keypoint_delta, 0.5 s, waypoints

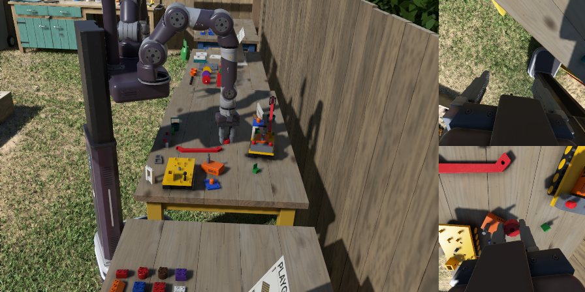R 59 755 1516, 0 100 0, 97 0 25, 32. L -402 607 2189, 0 100 0, 42 0 -91, 94. Base. Camera 1677, 2 46 89, 100 -4 0

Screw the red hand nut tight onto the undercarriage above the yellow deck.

R499500501532499507470499491 L499500501501500499501501499 B452535356
